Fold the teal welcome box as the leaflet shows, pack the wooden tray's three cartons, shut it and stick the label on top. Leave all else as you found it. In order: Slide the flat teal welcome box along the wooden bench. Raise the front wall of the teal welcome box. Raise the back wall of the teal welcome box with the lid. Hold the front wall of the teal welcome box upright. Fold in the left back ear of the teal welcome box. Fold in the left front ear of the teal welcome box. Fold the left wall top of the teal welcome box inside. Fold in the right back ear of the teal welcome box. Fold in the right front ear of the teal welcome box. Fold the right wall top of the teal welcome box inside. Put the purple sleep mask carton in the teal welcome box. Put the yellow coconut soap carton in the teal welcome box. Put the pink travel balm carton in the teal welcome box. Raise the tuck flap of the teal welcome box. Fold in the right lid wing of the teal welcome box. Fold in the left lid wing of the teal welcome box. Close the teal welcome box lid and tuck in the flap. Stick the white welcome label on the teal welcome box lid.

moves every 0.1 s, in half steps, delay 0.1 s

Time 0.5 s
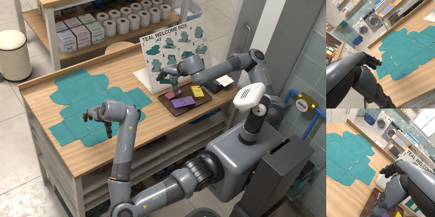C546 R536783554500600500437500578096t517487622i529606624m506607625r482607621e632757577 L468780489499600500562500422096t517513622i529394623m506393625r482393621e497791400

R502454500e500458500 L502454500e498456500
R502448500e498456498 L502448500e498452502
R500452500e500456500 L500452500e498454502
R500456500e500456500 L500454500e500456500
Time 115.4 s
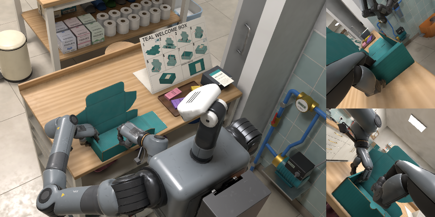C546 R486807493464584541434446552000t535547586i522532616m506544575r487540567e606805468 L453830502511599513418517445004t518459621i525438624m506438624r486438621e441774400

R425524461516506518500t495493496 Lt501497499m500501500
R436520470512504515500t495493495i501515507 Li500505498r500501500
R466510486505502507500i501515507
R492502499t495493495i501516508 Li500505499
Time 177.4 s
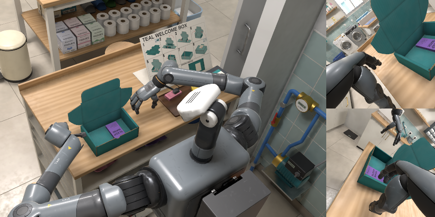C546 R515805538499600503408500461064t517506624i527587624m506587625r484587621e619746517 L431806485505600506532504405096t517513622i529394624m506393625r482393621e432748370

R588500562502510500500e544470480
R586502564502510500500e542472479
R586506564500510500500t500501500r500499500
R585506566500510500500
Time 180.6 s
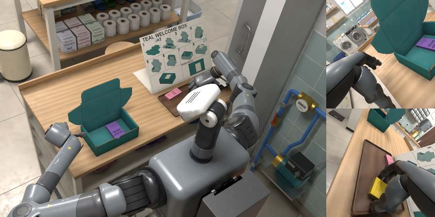C546 R583833595497600506402498482060t517508624i527585624m506585625r484585621e610756518 L431806485505600506532504405096t517513622i529394624m506393625r482393621e432748370

Rt500504500i500495500m500495500r500495500
Rt500504500i500495500m500495500r500495500
Rt499504500i500495500m500499500r500501500
Rt499499500i500495500m500501500r500502500
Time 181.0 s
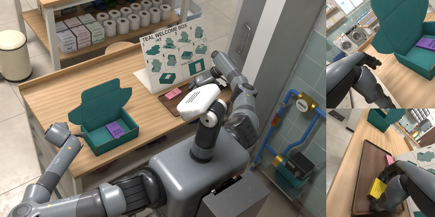C546 R583833595497600506402498482049t517513624i526578624m506579625r485579621e611756518 L431806485505600506532504405096t517513622i529394624m506393625r482393621e432748370

Rt500501500i500500501m500499500r500499500
Rt501506500i500498500m500497500r500499500
Rt501510499i500497499m500496499
Rr500499500
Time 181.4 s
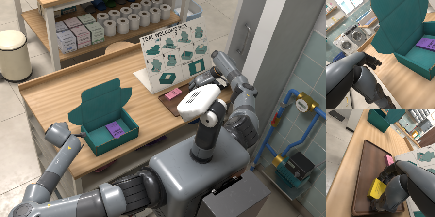C546 R583833595497600506402498482048t517513624i526577625m506578625r484580621e611756518 L431806485505600506532504405096t517513622i529394624m506393625r482393621e432748370

Rt501509499i500495499m500496499
hold
hold
R500484500
R500464500
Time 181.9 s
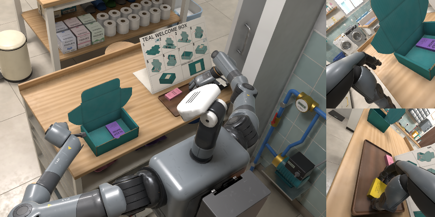C546 R583833595497600506402498482046t517515624i526577624m506578625r485579621e611756518 L431806485505600506532504405096t517513622i529394624m506393625r482393621e432748370

R500442496
R492430487500498500500e555462489
R474428469500494500500
R451436450500490500500
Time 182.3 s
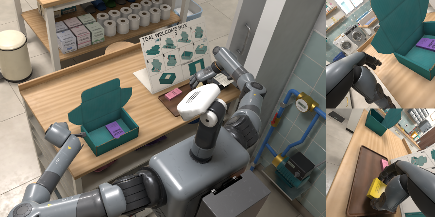C546 R583824595497600506402499482046t517515624i526577624m506578625r485579621e620751516 L431806485505600506532503405096t517513622i529394624m506393625r482393621e432748370

R434452436500490500500
R425464431500490502500
R423474427498490502500
R423476429498492500500e517474492
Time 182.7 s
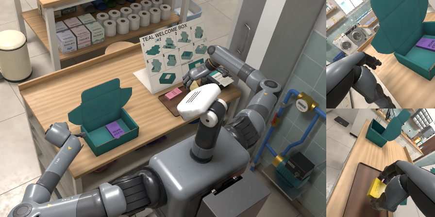C546 R572812584498600506403499476046t517515624i526577624m506578625r485579621e632743511 L431806485505600506532504405096t517513622i529394624m506393625r482393621e432748370

R421480431500492500500e506478499
R419484431500492502500
R419488431498492502500
R419488431498492500500
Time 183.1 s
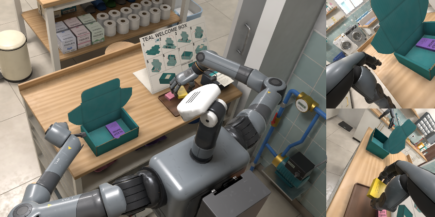C546 R554807567497600506405499469046t517515624i526577624m506578625r485579621e634739510 L431806485505600506532504405096t517513622i529394624m506393625r482393621e432748370

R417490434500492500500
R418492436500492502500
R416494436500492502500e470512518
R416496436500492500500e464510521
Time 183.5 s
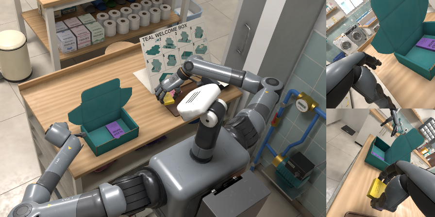C546 R536805552496600505407498464046t517515624i526577624m506578625r485579621e631741512 L431806485505600506532504405096t517513622i529394624m506393625r482393621e432748370

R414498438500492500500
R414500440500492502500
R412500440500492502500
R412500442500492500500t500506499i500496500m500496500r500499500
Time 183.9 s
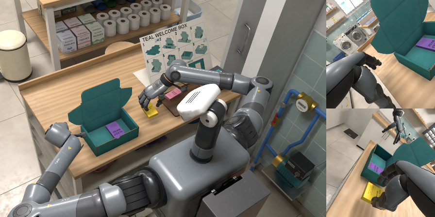C546 R518805539496600505409498458038t518520623i526573624m506575624r485579621e622745516 L431806485505600506532504405096t517513622i529394624m506393625r482393621e432748370

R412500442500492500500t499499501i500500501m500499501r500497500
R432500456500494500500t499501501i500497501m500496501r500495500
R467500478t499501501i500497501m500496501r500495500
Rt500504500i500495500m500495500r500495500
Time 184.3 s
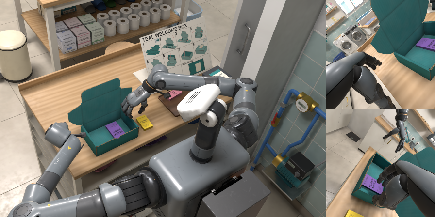C546 R502805528496600505412499453033t517523623i526571624m506573625r485577621e609750520 L431806485505600506532504405096t517513622i529394624m506393625r482393621e432748370

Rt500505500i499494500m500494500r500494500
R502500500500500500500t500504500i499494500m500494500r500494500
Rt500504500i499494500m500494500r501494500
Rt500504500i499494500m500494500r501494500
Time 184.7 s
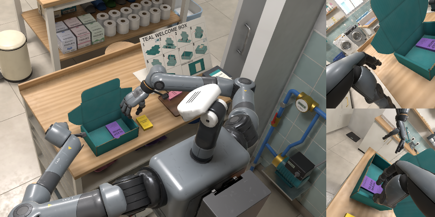C546 R500805526496600505412499453021t517528624i525564625m506565625r485569621e608751520 L431806485505600506532504405096t517513622i529394624m506393625r482393621e432748370

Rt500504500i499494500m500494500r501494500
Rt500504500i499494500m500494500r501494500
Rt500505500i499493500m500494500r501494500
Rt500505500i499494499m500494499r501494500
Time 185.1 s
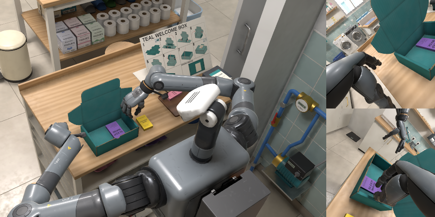C546 R499805526497600505412499453010t517532624i524557625m506558625r486562621e608751520 L431806485505600506532504405096t517513622i529394624m506393625r482393621e432748370

Rt500505500m500495499r501494500
R511500511498498500500t500498500i501509500m500507500r500503500
R539502536496494499500t500495500i501511500m500510500r499506499
R561506555494492497500t500498500i501506500m500505500r500503499
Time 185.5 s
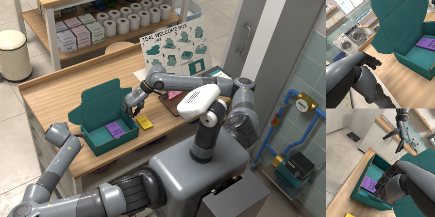C546 R500805527496600504412499453000t517537624i524553625m506554625r487556621e609751520 L431806485505600506532504405096t517513622i529394624m506393625r482393621e432748370

R568516560492492497500t500495500i501506500m500506500r500505500
R556528549494494499500t500497500i500503500m500503500r500503500
R536542530498496498500t500491500i501508500m500509500r499508500
R518550512t500497500i500502500m500502500r500502500
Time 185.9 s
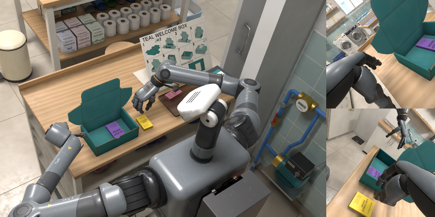C546 R513808538498600499415498448015t517531624i525563625m506563625r486563621e614751519 L431806485505600506532504405096t517513622i529394624m506393625r482393621e432748370

R506554503t500494500i501506500m500506500r499506500
R504546503t500490500i501510500m500509500r499510500
R502526502t500485500i501515500m500515500r499512500
Rt500485500i501515500m500515500r499514500
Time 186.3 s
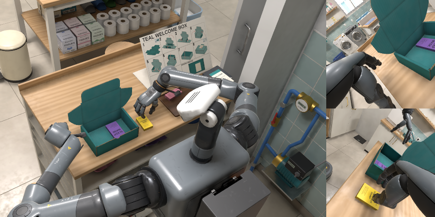C546 R515819540498600499415498447030t517524624i526570625m506570625r485570621e613755518 L431806485505600506532504405096t517513622i529394624m506393625r482393621e432748370

Rr499510500
hold
hold
Rt500499500
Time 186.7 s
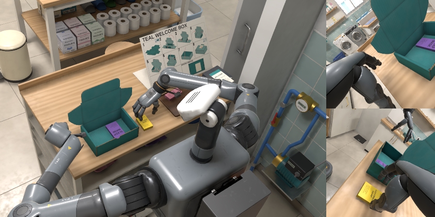C546 R515820540498600499415498447058t517510624i527584625m506585625r484584621e613755517 L431806485505600506532504405096t517513622i529394624m506393625r482393621e432748370

R500510500
R500536500e490508501
R500554498
R498550500
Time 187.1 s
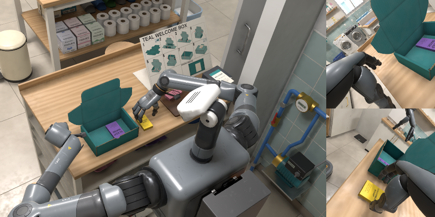C546 R515825540499600499415498447060t517509624i527585625m506585625r484585621e612756517 L431806485505600506532504405096t517513622i529394624m506393625r482393621e432748370

R500540500
R500530500
R502522498
hold
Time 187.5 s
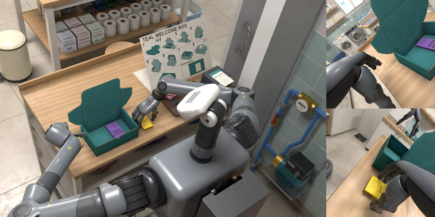C546 R515833540498600499415498447060t517509624i527585625m506585625r484585621e610760517 L431806485505600506532504405096t517513622i529394624m506393625r482393621e432748370

R500502500
Rt500501500i500498500m500498500r500498500
Rt500504500i500495500m500495500r500495500
hold
Rt500504500i500495500m500495500r500495500
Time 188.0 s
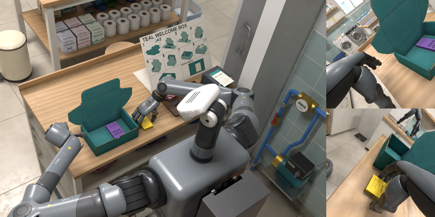C546 R515833540498600499415498447057t517510624i527583625m506583625r484583621e610761516 L431806485505600506532504405096t517513622i529394624m506393625r482393621e432748370

Rt500504500i500495500m500495500r500495500
Rt500504500i500495500m500495500r500495500
Rt500499500i500495500m500495500r500495500
Rt500502500i500499500m500500499r500495500
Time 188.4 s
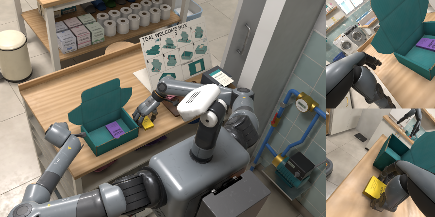C546 R515833540498600499415498447048t517513624i526577625m506577625r485577621e610761516 L431806485505600506532504405096t517513622i529394624m506393625r482393621e432748370

Rt500507499i500498499m500500499r500499500
Rt500512499i500497500
Rm500498500
Rt500511499i500495500m500496500
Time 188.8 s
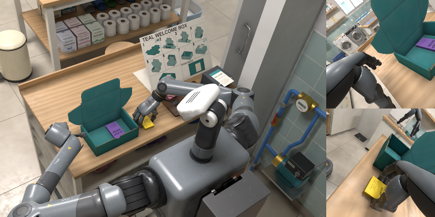C546 R515833540498600499415498447047t517513624i526577624m506577624r485576621e610760516 L431806485505600506532504405096t517513622i529394624m506393625r482393621e432748370

Ri500494499
hold
hold
R500486500
R500466498
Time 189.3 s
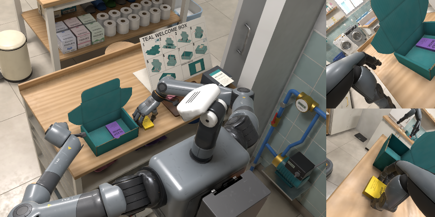C546 R515833540498600499415498447046t517514624i526576625m506576625r485577621e610760516 L431806485505600506532504405096t517513622i529394624m506393625r482393621e432748370

R498446498
R496432497
R487422492500498500500
R476420487500496500500
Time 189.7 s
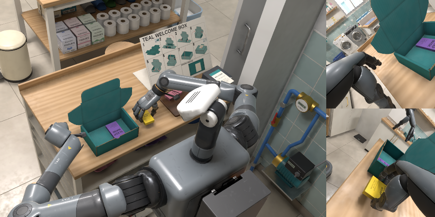C546 R515823540498600499415498447046t517514624i526576625m506576625r485577621e612757517 L431806485505600506532504405096t517513622i529394624m506393625r482393621e432748370

R455432475498494500500e474474515
R435448464498494500500e458484515
R422470453
R415488450
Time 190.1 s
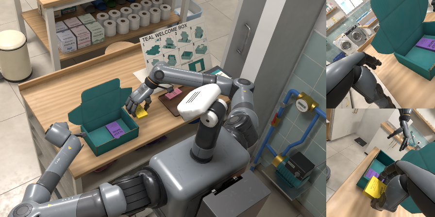C546 R504808534498600499417498444046t517514624i526576625m506576625r485577621e607752520 L431806485505600506532504405096t517513622i529394624m506393625r482393621e432748370

R415496448
R415498446
R417504446
R417510448
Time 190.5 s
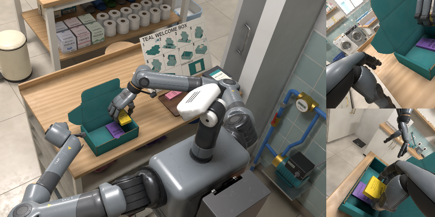C546 R485807522499600499417498444046t517514624i526576625m506576625r485577621e593754521 L431806485505600506532504405096t517513622i529394624m506393625r482393621e432748370

R421522451e431510492
R432538456
R454554471
R476560485
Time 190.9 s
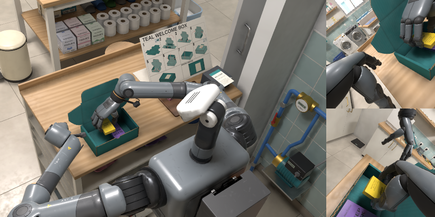C546 R470814512499600499417498444046t517514624i526576625m506576625r485577621e578757519 L431806485505600506532504405096t517513622i529394624m506393625r482393621e432748370

R493542495
hold
hold
hold
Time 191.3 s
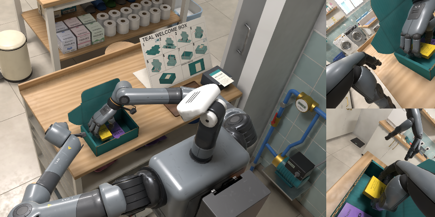C546 R468821511498600499417498444046t517514624i526576625m506576625r485577621e575761517 L431806485505600506532504405096t517513622i529394624m506393625r482393621e432748370

R500524500
R500548500
R500550500
R500536502
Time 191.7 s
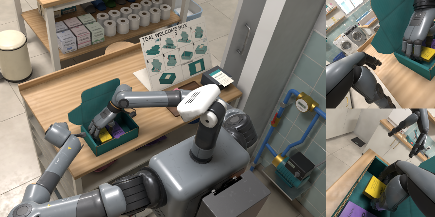C546 R468827511498600499417498444046t517514624i526576625m506576625r485577621e574764516 L431806485505600506532504405096t517513622i529394624m506393625r482393621e432748370

R500528500
R502520500
R502512500t502510499m500496499
hold
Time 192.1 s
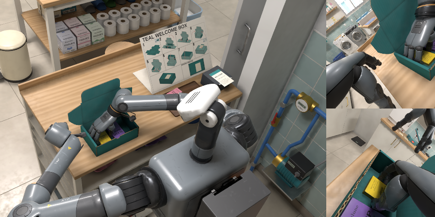C546 R468833511498600499417498444046t517514624i526576625m506576625r485577621e573766514 L431806485505600506532504405096t517513622i529394624m506393625r482393621e432748370

hold
Rt501508499i500496499m500497499
Rt500503500i500499500m500499500r500499500
Rt500499500i500501500m500501500r500501500
Rt500499500i500502500m500502500r500502500
Rt500498500i500502500m500502500r500503500
Rt500498500i500503500m500503500r500503500
Rt500496500i500504500m500504500r500504500
Rt500495500m500505500
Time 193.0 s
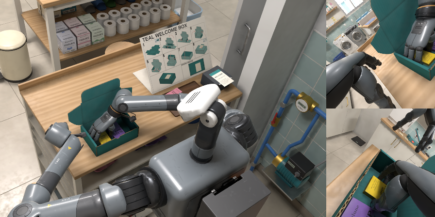C546 R468833511498600499417498444050t517512624i526579625m506578624r485579621e573767514 L431806485505600506532504405096t517513622i529394624m506393625r482393621e432748370

hold
Rt500497500m500503500
R500494500t500498500m500502500
R500464500m500501500
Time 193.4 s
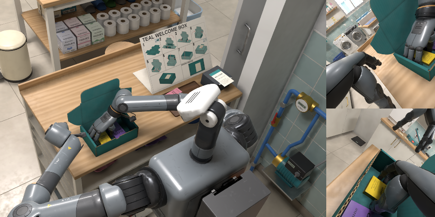C546 R468833511498600499417498444058t517508624i527582625m506583624r484582621e573767514 L431806485505600506532504405096t517513622i529394624m506393625r482393621e432748370

R500430500t500501500m500499500e508466519
R500412500t500502500i500501500m500499500r500501500
R506412501t500503500
R534428512500506498500r500501500
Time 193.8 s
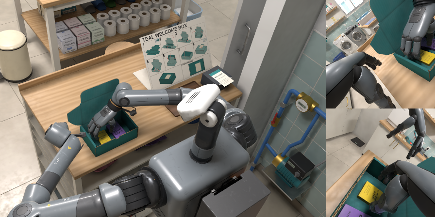C546 R468821511498600499417498444059t517508624i527582625m506583624r484582621e575761517 L431806485505600506532504405096t517513622i529394624m506393625r482393621e432748370

R566446526502512498500t500502500
R585462536502516498500
R592474541500520498500
R590484547500524498500e593474503
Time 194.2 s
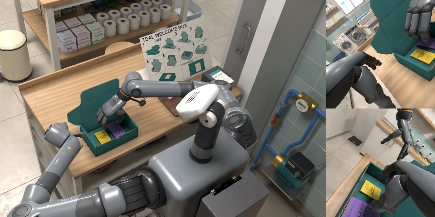C546 R480808516499600500413499450057t517510624i527583625m506583624r484583621e588756521 L431806485506600506532504405096t517513622i529394624m506393625r482393621e432748369

R585490552500528498500
R577492553498532498500
R573494550498534500500
R566496548500534500500
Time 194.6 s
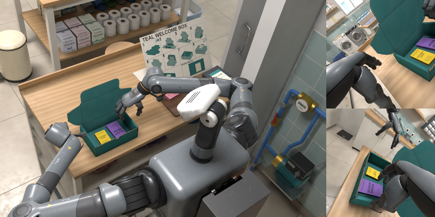C546 R498805527500600500405500469057t517510624i527583625m506583624r484583621e608751520 L431806485505600506532504405096t517513622i529394624m506393625r482393621e432748370

R564498545500536500500
R562496545500536500500
R562498545500536498500
R562498547500534498500
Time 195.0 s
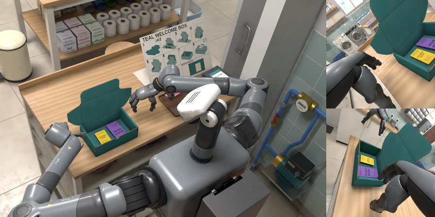C546 R512805537499600500400499496057t517510624i527583625m506583624r484583621e622746516 L431806485505600506532504405096t517513622i529394624m506393625r482393621e432748370

R562500549500534500500
R563504555500536500500e540470479
R562506561502536500500
R559508567502536500500t500501500i500499500
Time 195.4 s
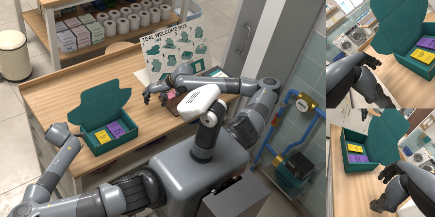C546 R523805546500600500402500518056t517510624i527583625m506583624r484583621e632740512 L431806485506600506532504405096t517513622i529394624m506393625r482393621e432748370

R555510574500536500500t500502500m500499500r500499500
R550512580500536500500t500504500i500498500
R547516585500534500500t500502500m500498500
R545520589500534500500t500503500i500498500m500499500r500499500
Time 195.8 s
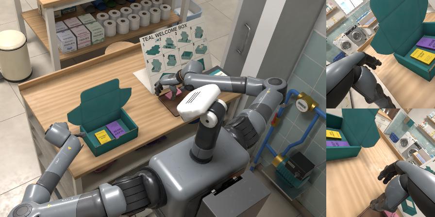C546 R537807563500600500412500547054t517512624i527582625m506582624r484582621e635738509 L431806485505600506532504405096t517513622i529394624m506393625r482393621e432748370

R543520591500534500500t500501500m500498500r500498500
R541522592502534500500t500503500i500498500m500499500
R535522586502532500500t500499500i500499500r500499500
R521514554502520500500t500499500i500501500
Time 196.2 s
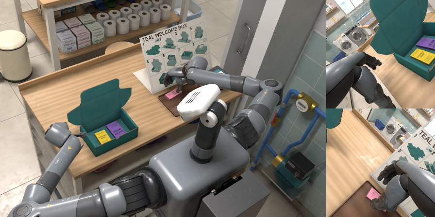C546 R546811583499600500426500568050t517514624i527580625m506580624r484581621e632743511 L431806485505600506532504405096t517513622i529394624m506393625r482393621e432748370

R506504519i500501500
hold
hold
R498498498500500500500
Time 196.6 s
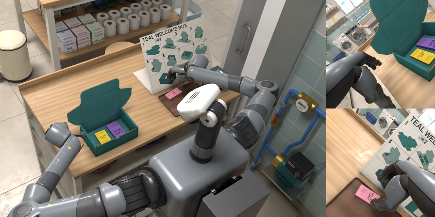C546 R549813590500600500433500574051t517513624i527580625m506580624r484580621e630745512 L431806485505600506532504405096t517513622i529394624m506393625r482393621e432748370

hold
R500520500t500495500i500505500m500505500r500505500
R503552496502498500500
R503570494t500495500i500505500m500505500r500505500
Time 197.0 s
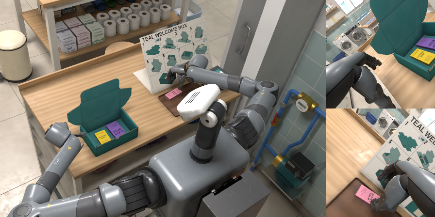C546 R549815590500600500433500574052t517512624i527581625m506581624r484581621e630746512 L431806485505600506532504405096t517513622i529394624m506393625r482393621e432748370

R503560496e492522499
R502548498
R502538500
R501528496t500502500i500499500r500497500
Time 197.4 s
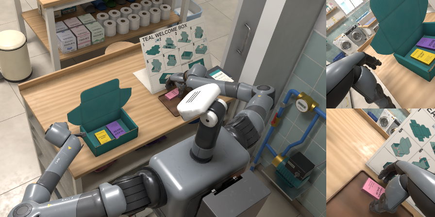C546 R549827589500600501432499574062t517508624i527586625m506586624r484586621e628751512 L431806485505600506532504405096t517513622i529394624m506393625r482393621e432748370

R505514495t500506500i500496500m500498500
R505506493t500505500i500495500m500495500r500496500
R507504493r500497500
R505506493t500504500i500495500m500495500r500495500
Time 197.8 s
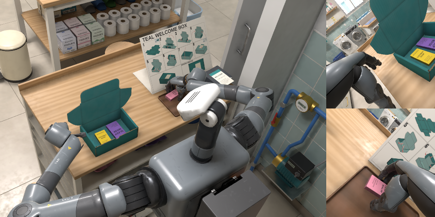C546 R550831588500600501432499573055t517512624i527583625m506584624r484583621e628753511 L431806485505600506532504405096t517513622i529394624m506393625r482393621e432748370

R505508495t500501500i500499500m500500501
R503506496t500505500i500497500m500499500
Rt500509499i500495500m500498500
R500500500t500500499i500499500m500499500
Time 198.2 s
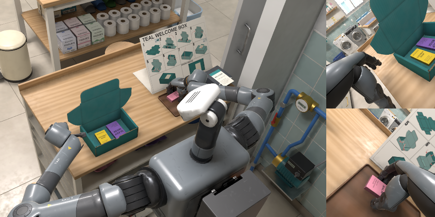C546 R551833587500600501432499573050t517514624i527580625m506581625r485579621e629754510 L431806485505600506532504405096t517513622i529394624m506393625r482393621e432748370

Rt500503500i500497500m500497500r501494500
Rt500500501i500498500r500498500
Rt500503501i500495500m500495500r500495500
Rt500504500i500495500m500495500r500495500
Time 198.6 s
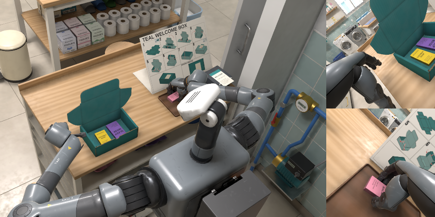C546 R551833587500600501432499573042t517519624i526576625m506578625r485575621e629754510 L431806485505600506532504405096t517513622i529394624m506393625r482393621e432748370

Rt500505500i500495500m500495500
Rt500500499i500501500m500495500r500500499
Rm500495500r500501500
Rt500504499i500497499m500499499r500499500
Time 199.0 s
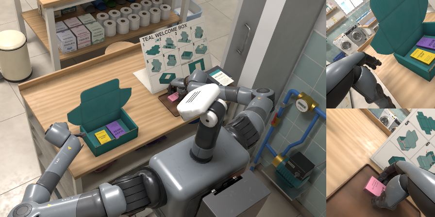C546 R551833587500600501432499573038t517519624i526573625m506573625r485572621e629754510 L431806485505600506532504405096t517513622i529394624m506393625r482393621e432748370

Rt500510499i500494499r500499500
Rt501513498i499493499m500499499
Rr500498500
Rt501510498m500497499
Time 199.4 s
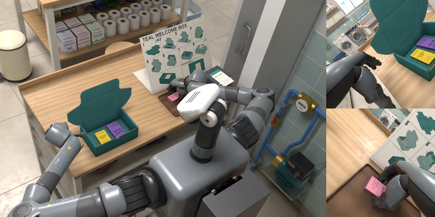C546 R551833587500600501432499573036t517520624i526573624m506573624r485573621e629754510 L431806485505600506532504405096t517513622i529394624m506393625r482393621e432748370

hold
hold
R500482500
R500464498
